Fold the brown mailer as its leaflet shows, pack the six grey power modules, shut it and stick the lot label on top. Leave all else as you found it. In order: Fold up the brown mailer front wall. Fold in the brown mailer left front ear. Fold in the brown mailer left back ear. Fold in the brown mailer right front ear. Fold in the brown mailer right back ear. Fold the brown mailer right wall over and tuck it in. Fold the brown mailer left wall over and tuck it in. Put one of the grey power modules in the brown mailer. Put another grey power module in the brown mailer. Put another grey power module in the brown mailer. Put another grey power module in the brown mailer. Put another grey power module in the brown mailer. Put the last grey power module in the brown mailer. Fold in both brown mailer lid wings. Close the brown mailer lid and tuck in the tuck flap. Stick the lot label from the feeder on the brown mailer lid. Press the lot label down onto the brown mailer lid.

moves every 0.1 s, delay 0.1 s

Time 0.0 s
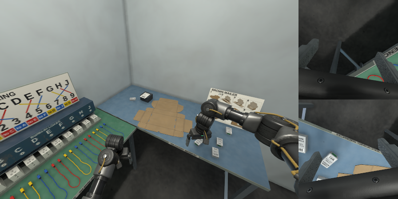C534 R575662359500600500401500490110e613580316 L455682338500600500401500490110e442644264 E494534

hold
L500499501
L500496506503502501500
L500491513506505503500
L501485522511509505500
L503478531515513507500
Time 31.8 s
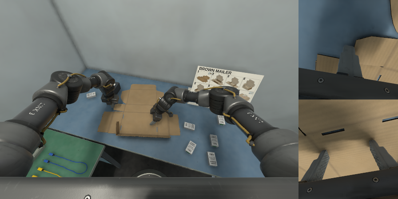C552 R503686350462592502496500400080e576592321 L429681375494600501600506495000e416576326 E500552

L528475500499500479500
L537477499498500473500
L546485499498501471500
L551495498498501473500
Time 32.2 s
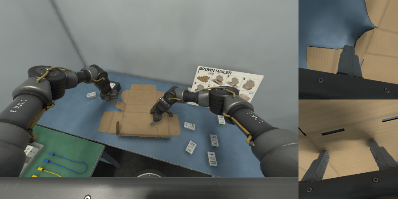C552 R503686350462593502496500400080e576592321 L437671375518598500598482496000e407571325 E500552

L549504500499500481500
L545512500499500490500
L541522499500500496500
L534529500500500498500
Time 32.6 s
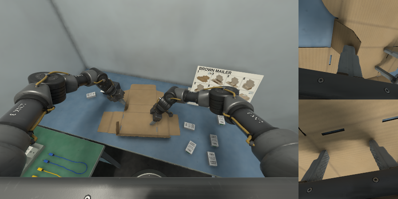C552 R503686350462592502496500400080e576592321 L456672373543590498590457496000e408577323 E500552

L523532500500500498500
L513528501500500497500
L505518501
L501505501
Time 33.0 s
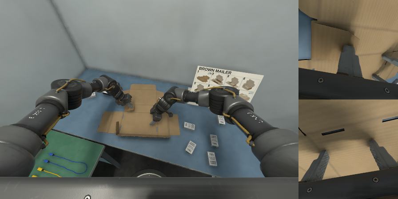C552 R502686350462592502496500400080e575592321 L466684373546589498588454496000e420587323 E500552

L496488501500500503500
L491473500500500507500
L487463499500500510500
L486462495500500512500
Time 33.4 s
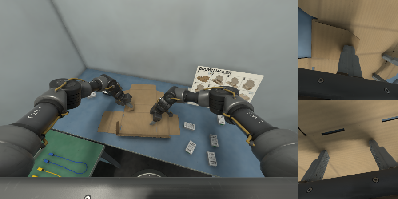C552 R502686350462592501496500400080e575592321 L464677373541591499591459495000e413579324 E500552

L486463493500500513500
L487465493500500512500
L491478495500500508500
L496492499
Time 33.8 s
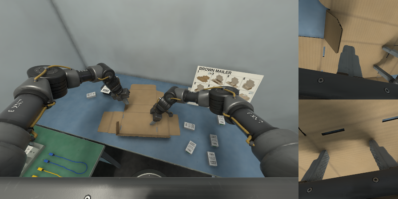C552 R503686350462592502496500400080e575592321 L459662370526597500596474495000e408568326 E500552

L498500501499500501500
hold
hold
hold
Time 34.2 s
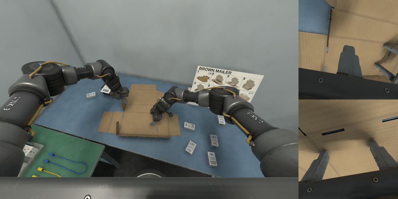C552 R503686350462592502496500400080e575592321 L459661369524597499597476496000e408567326 E500552

hold
R501490497500499499460 L503501492496482502540
R501468497500499499460e512479508 L507501482491464505540
R500448499501500500460e516467511 L508500475489455506540e498507499
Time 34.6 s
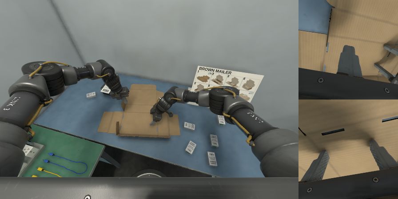C552 R503683348463593501497500400080e578588321 L459661366523597499597478512005e407569324 E500552

R503445492500500498460 L509498473489454506540
R511454477500500494460 L508498472490453506534
R518467461499500490460 L508501473489454505500
R523479452499501487466 L506507474489454502500
